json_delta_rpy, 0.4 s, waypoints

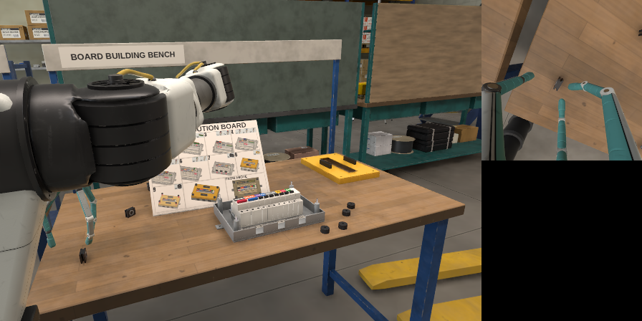R 463 -72 66, 0 0 -100, -3 -100 0, 65, tips 0 -72 200, 20 11 199, -19 11 200. Base. Camera -373 -205 497, 89 -33 -30, -35 -93 -3

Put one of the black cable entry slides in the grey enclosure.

{"arm": {"position": {"x": 0.0, "y": 2.8, "z": -2.1}, "rotation": {"roll": 0.3, "pitch": -0.1, "yaw": 0.5}, "thumb": {"thumb_x": 0.0, "thumb_y": -0.6, "thumb_z": -0.3}, "index": {"index_x": -0.2, "index_y": -0.2, "index_z": -0.1}, "middle": {"middle_x": -0.3, "middle_y": 0.6, "middle_z": -0.6}}, "base": {"forward": 0.1, "left": 0.1, "turn_left": 0.0}}
